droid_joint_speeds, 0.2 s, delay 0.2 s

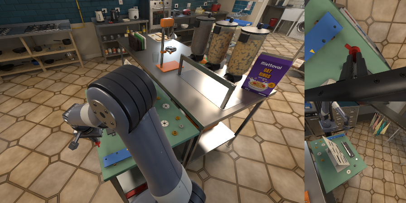R joints -33 32 91 -9 52 60, 460 222 116, 16 -5 -99, 37 93 1, 9. Torso joints 521. Base. Camera 16 119 693, 67 -31 -67, -42 -91 0

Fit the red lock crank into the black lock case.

[0.41, 0.24, -0.35, 0.34, 0.04, -1.24, 1.00, 0.000, 0.000, 0.000, 0.00]
